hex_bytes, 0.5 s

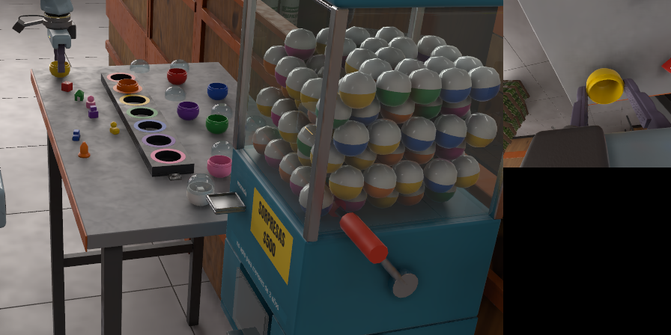R -429 670 1927, 0 100 -1, 34 0 -94, 48. Base. Camera 703, 3 43 90, 100 -8 0

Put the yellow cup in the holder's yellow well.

A16BAF5B08008008005E6800800800
